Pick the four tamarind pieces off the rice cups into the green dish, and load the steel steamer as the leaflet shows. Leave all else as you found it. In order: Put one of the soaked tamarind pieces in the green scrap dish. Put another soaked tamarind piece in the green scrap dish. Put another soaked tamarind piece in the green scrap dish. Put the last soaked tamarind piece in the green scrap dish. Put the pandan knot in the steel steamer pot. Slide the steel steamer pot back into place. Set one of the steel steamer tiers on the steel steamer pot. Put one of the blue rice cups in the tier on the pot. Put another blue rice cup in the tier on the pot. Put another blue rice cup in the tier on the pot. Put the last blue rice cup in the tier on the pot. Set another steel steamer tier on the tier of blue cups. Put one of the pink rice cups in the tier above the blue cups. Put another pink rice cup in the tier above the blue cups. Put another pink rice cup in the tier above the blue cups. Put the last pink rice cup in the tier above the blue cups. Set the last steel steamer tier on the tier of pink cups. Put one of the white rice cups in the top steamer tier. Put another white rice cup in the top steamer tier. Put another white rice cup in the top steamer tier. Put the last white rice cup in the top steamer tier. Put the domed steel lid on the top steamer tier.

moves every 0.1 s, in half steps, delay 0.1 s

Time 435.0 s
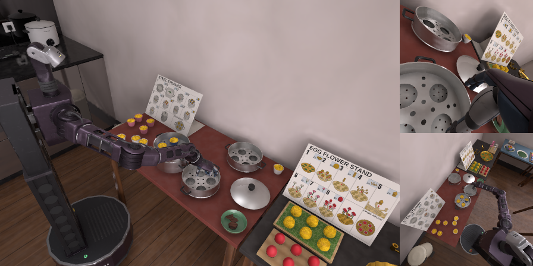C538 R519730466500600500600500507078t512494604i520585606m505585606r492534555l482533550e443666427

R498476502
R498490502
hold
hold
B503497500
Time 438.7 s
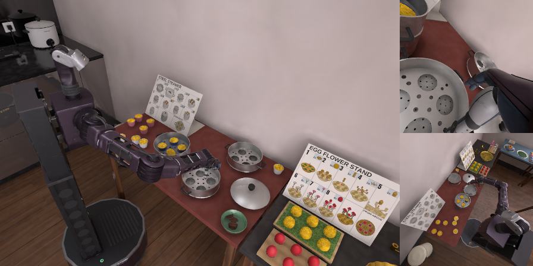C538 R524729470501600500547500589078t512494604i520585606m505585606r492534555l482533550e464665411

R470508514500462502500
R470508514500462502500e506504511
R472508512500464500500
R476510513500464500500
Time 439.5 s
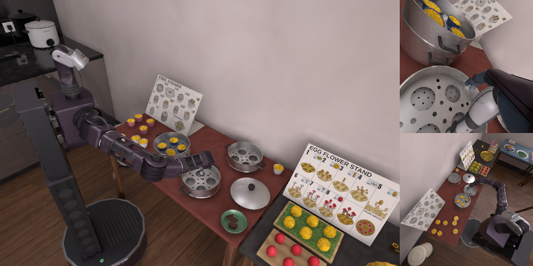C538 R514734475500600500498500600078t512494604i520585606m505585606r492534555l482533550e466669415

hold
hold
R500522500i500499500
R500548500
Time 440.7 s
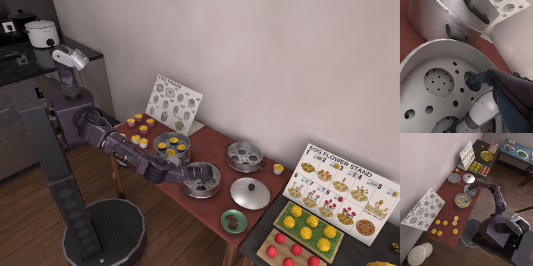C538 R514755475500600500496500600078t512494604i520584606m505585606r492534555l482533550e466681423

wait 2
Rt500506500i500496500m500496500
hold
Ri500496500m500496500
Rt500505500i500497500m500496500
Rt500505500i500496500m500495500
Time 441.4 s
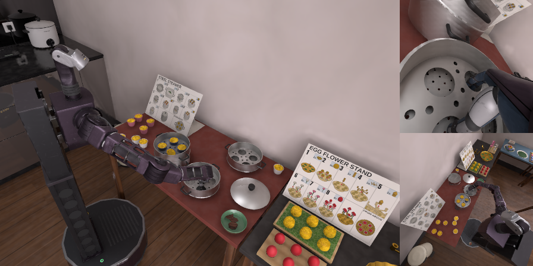C538 R514756475500600500496500600067t512500604i520579606m505580605r492534555l482533550e466681423

Rt500505500m500495500
Rt500505500i500497500m500495500
Rt500505500i500497500m500495500
Rt500505500i500496500m500495500
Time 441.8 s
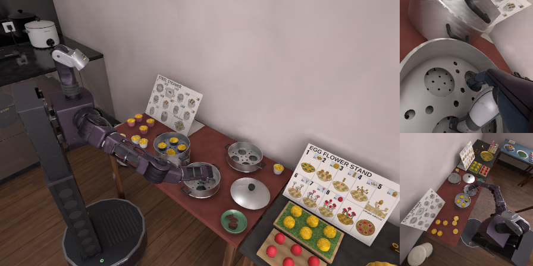C538 R514755475500600500496500600056t512506604i520575606m505574605r492534555l482533550e466681423

Rt500504500m500495500
Rt500499500i500501500m500495500
Rt500501500i500501500m500499500
Rt501513499i500494500m500495499r500500499l500500499
Rt502525496i499488499m500490497r500500497l500500498
Rt502532493i499485499m500486496
Rt502529493l501500498
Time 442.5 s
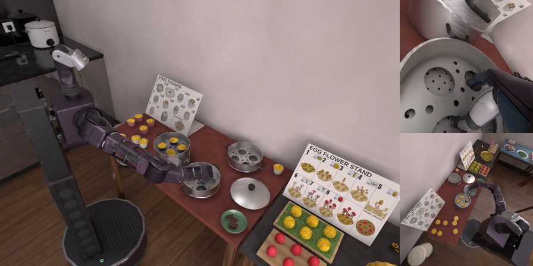C538 R514756475500600500496500600048t513510604i520572605m505569605r492534554l482533549e466681423

R500486500500498500500t502531492i499484498m499484496r500500498l501500498e506488501
R504468499500494500500r500500498
R513448494500488498500r500500498l500500498
R522434485498478498500
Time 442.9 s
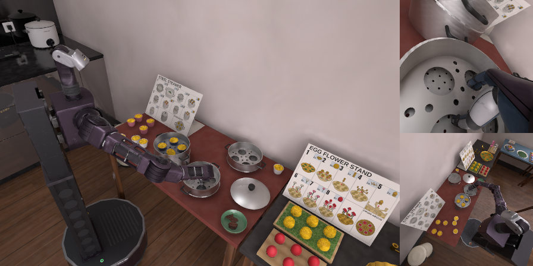C538 R515753474500600500495500600045t512512604i519571605m506567604r492534551l483533547e467679423

R529420480500468500500i500485499m499485497r500500498l500500498
R529414484500464502500
R519416493500466500500
R506422501498470500500r499501498l500501499
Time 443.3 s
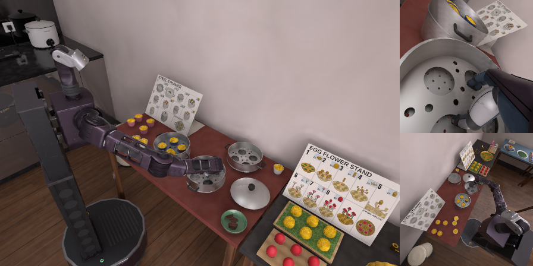C538 R520741471500600500478500597045t513512604i519570605m506567604r492534549l482533545e470674427

R497428508500472500500e515458521
R485428520500470500500e512440514
R469428534500466500500e513430510
R451436545500464500500r500501499l500501499e506436501
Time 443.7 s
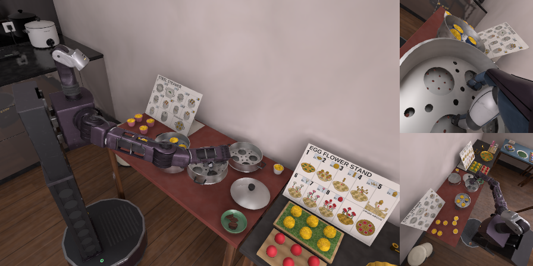C538 R521723472500600500454500589045t513512604i519570605m506567604r491535548l482534544e473665431

R442446552500464500500
R437460557500464500500
R432468560500464502500
R432476562500464502500e505470523
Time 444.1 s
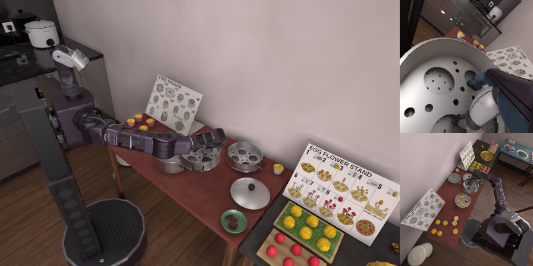C538 R510713483501600500432500574045t513512604i519570605m506567604r492535547l482535543e474655432

R430482564500462500500
R430488564500462500500
R428492564500464500500e508492538
R430496562500464500500e507482546
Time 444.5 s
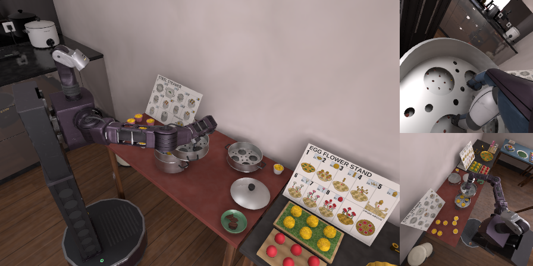C538 R496709496501600500415501553045t513512604i519570605m506567604r492535547l482535543e475651437

R430500562500464502500e508486556
R432506560500464502500e505492557
R434510559502466500500e504498555
R446514548502472500500
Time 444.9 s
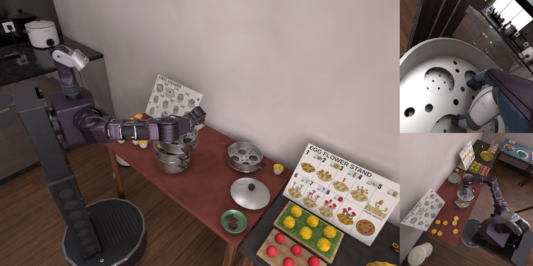C538 R481710508500600499404501528045t513512604i519570605m506567604r492535547l482535543e477648448

R458520536500476500500t501530492i501486499m499486498r500501500
R475514520500484500500
R489504508
hold
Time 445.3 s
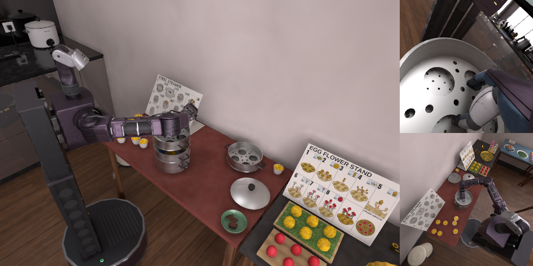C538 R473714516500600500401501511045t512512604i519571605m506567605r492536547l482535543e477650458

hold
R498512500500502500500
R500526500
R500530500500502500500
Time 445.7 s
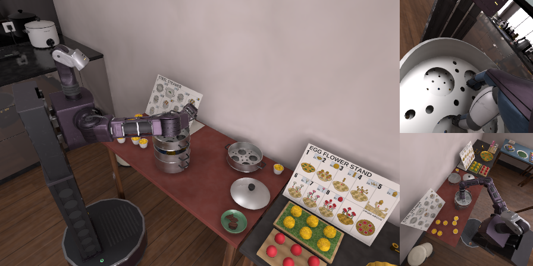C538 R473715516500600500401500511045t511512604i519571605m506567605r492536547l482535543e477651458

R500526500
R498518500500502500500
R496512499
R496508501
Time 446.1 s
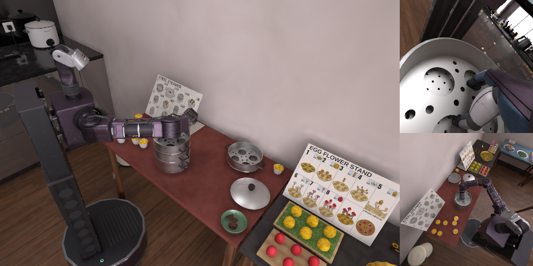C538 R473721516500600500401500512045t511512604i519571605m506567605r492536547l482535543e477655458

R498506502
hold
R498500500
hold
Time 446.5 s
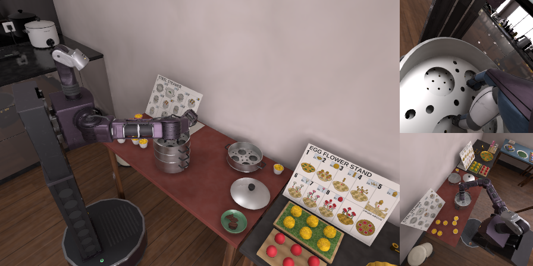C538 R473723516500600500401500513045t511512604i519571605m506567605r492536547l482535543e477656459

hold
R498502500t502516498i501493500m499492499
Rt501500500i500499500m500499500e502494500
Rt500498500i500502500m500502500
Rt500497500i500504500m500504500
Rt500489499i500511500m500510500r500500501l500500501
Rt501481499i500519498m500519500r500497503l500500503
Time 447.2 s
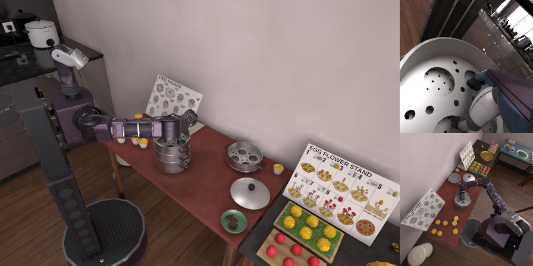C538 R473723516500600500401500513050t511509604i519573605m506569605r492536547l482535543e477655459

Rt501482498i500517497m499520499r500499504l500499503
Rt501493500i500506499m499518499r500498504l501498504
Rt500501501i500496502m499511499r500500505l500499503
hold
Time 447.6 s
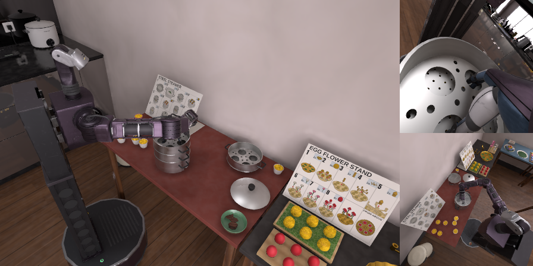C538 R473723516500600500401500513081t512490603i519591603m505590604r492534551l482534546e477655459

R498486502t500503501m500497501r500500503l500499503
R498464502t500510502i500494501m500493502l501499501
R498438502t501521503i500490502m500486502r500500498l501500499
R496414499t501531501i500486502m500483501e498454488
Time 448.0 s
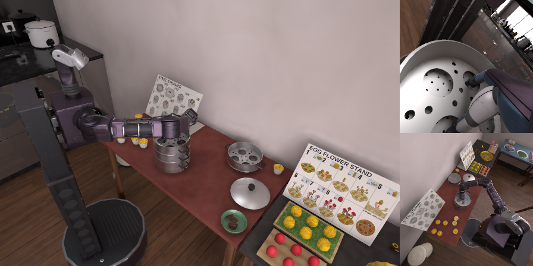C538 R473720516500600500401500513080t512495605i519584606m505591605r492534555l482533550e477653458

R483412516500506500500t500497499i500502499m501499500r500500501l500500501e495450493
R461430547500518500500t500482497i501508498m501504499r500500502e494460511
R442456572500524500500e495474534
R432478585500526500500e493482543
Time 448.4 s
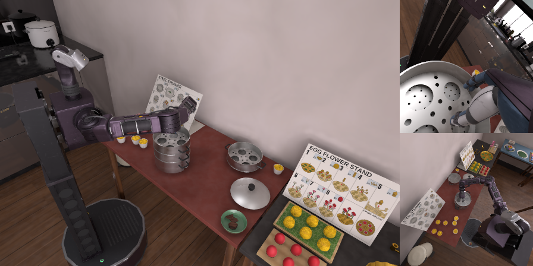C538 R471705519500600500401500516056t513511607i519577607m505581606r492534554l482533549e476644458

R428494590500528500500e492488555
R426504590500528500500t500499500e489492561
R426512590502528500500e486496567
R428518588502528500500e482496568
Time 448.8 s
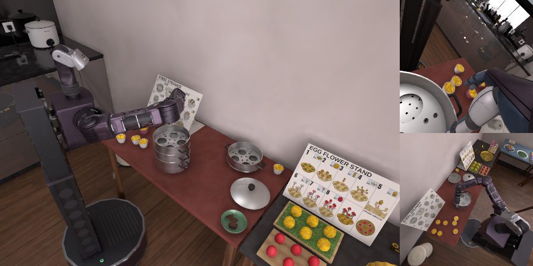C538 R455701538501600499407501537078t513494604i520584605m506584605r492534555l482533550e474641469

R428526588502528500500e477498571
R430532586502528500500
R432540585502528498500e473524571
R435548581502528498500e471538570
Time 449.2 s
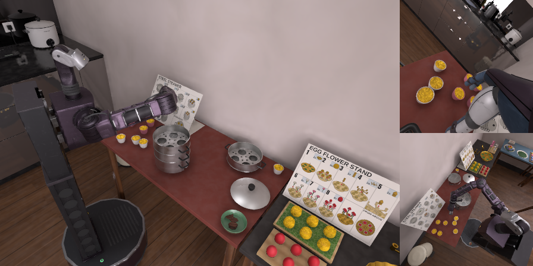C538 R440706557500600499416501555078t513494604i520584605m506584605r492534555l482533550e469641485

R435558579502528500500
R438566576502528500500
R445572567502526498500
R455578556502526498500e460550553
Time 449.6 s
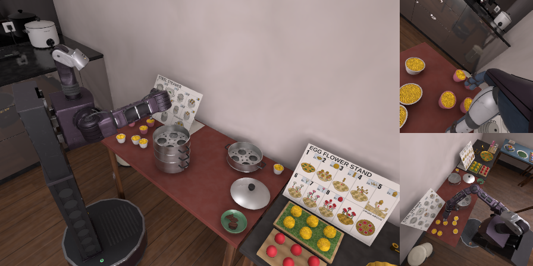C538 R427718573500600499429501571078t513494604i520584605m506584605r492534555l482533550e461648500

R465578541502524498500
R478572527502520498500
R488550514502512498500e489548508
R493524505
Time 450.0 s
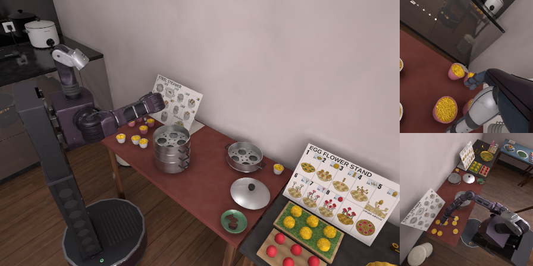C538 R420733582500600499442501582078t513494604i520584605m506584605r492534555l482533550e453657510

hold
hold
hold
hold
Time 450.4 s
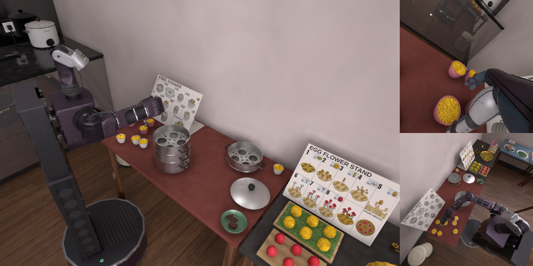C538 R419736583500600500444501583078t513494604i520584605m506584605r492534555l482533550e453662509

hold
R498502498500502500500
hold
hold
hold
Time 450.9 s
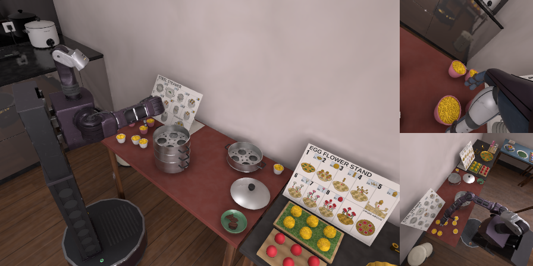C538 R419737583500600500444500583078t513494604i520584605m506584605r492534555l482533550e453661510

R500526500t500505500i500495500m500494500e501538492
R500552500e495566493
R500560498t500505500i500495500m500494500e491570493
R500548500i500499500m500498500e491558491
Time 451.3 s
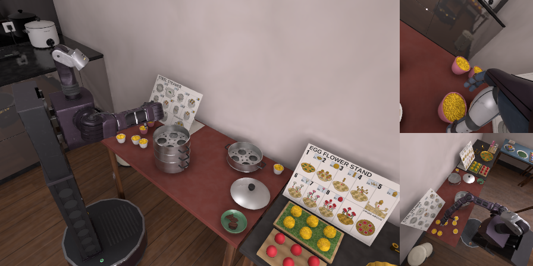C538 R420744583500600499444501583068t513499605i520579605m506579605r492534555l482533550e453668509

R498536500t500513501i499494501m500493500r500500499l500500499e491544495
R498522500t500505500i499497500m500497500r499500500l501500500e495526493
R498510500t500499500i500500499m500501501r500500501
Rt500494499i500502499r500500501l500500501
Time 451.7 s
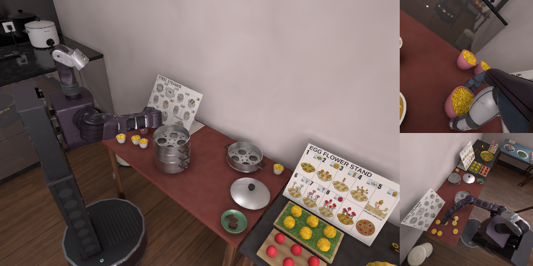C538 R419751583500600500444500583056t513506605i519575606m506574605r491534555l482533550e451678507

R500500500
Rm500501500
hold
Rt500506500i500494500m500496499
hold
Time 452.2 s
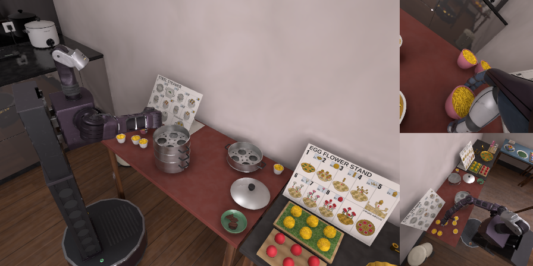C538 R420751583500600500444500583064t513501604i520577605m506578606r492534556l482533550e451679507

Rt500506500i500494500m500495499
Rt500505500i500494500m500495500
Rt500505500i500498500m500495500
Rt499500500i500500501m500495500
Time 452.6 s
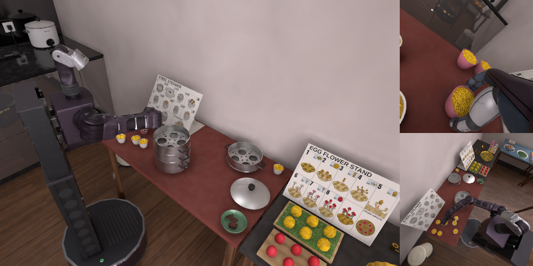C538 R420751583500600500444500583052t513507604i520571605m506572605r492534556l482533550e451679507

Rt500501500i500499500m499500500
Rt500507500i500495500m500498500r500500499l500500499
Rt501514499i500493499m500495499r500500497l501500498
Rt501517498i499492499m500493499
R498494500l501500498
